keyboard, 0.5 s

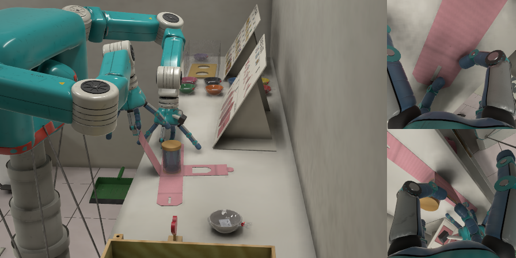R -156 521 1231, 17 98 0, 0 0 100, 20, tips 0 -18 112, 81 0 119, 0 16 111, -81 0 119. L -87 635 1373, -4 99 -17, -26 -17 -95, 34, tips 0 24 111, 97 0 108, 0 -24 111, -92 0 112. Base. Camera 640, -1 39 92, 100 1 0

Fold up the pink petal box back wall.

R> d21 r7 l1 x15 index 1 0 -1 ring -1 0 -1 L> x1
